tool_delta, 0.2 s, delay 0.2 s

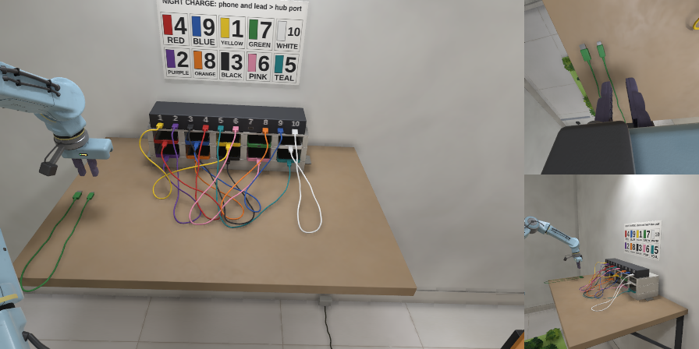R -404 502 721, 0 99 15, 100 0 3, 19. Camera 609, 3 56 83, 100 -5 0

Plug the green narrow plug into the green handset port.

R495491505500499500500
